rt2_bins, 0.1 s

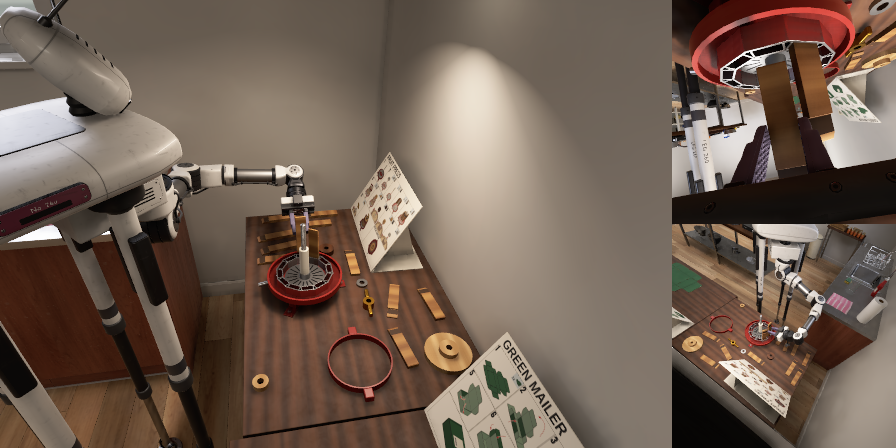R 645 -137 953, -64 -64 -42, 71 -71 0, 32. Base. Camera -186 -852 1730, 68 47 -57, 58 -82 2

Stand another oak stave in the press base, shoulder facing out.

0 128 128 128 128 128 128 255 128 128 128
